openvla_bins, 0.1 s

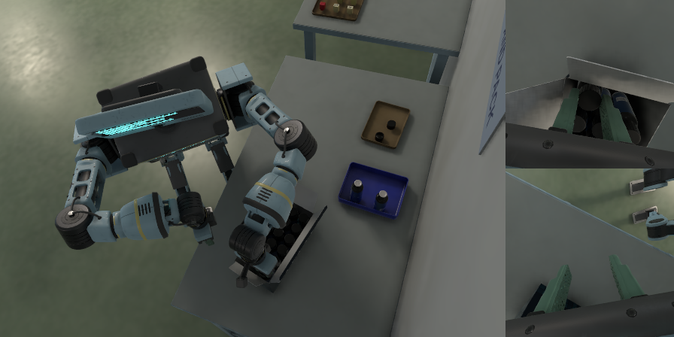R -143 209 1346, 14 48 87, -29 -82 50, 52. L 31 295 1226, 22 54 82, -80 -39 47, 29. Base. Camera 2136, -14 -48 -86

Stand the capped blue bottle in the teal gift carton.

128 128 128 128 128 128 121 128 128 128 128 128 128 90 128 128 128
